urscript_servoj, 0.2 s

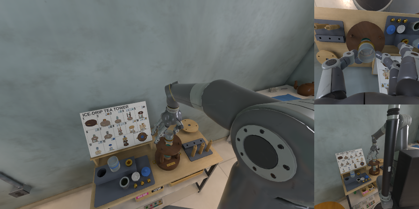R joints 0 5 19 111 -21 77 -119, 475 144 284, -1 3 -100, -44 90 3, 46, tips 0 -36 176, 30 95 176, 0 34 178, -30 95 176. Torso joints 645. Base. Camera 27 167 810, 81 9 -58, 12 -99 0
servoj([0.0070, 0.0789, 0.3393, 1.9382, -0.3732, 1.3370, -2.0686])
rq_move(178)
set_thumb([0.000, -0.036, 0.176])
set_index([0.030, 0.095, 0.176])
set_middle([0.000, 0.034, 0.178])
set_ring([-0.030, 0.095, 0.176])
set_torso([0.645])
set_base([0.000, 0.000, 0.0000])

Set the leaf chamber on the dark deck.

servoj([0.0058, 0.0858, 0.3393, 1.9496, -0.3679, 1.3145, -2.0587])
rq_move(203)
set_thumb([0.000, -0.023, 0.173])
set_index([0.030, 0.096, 0.176])
set_middle([0.000, 0.014, 0.173])
set_base([0.000, 0.000, 0.0007])
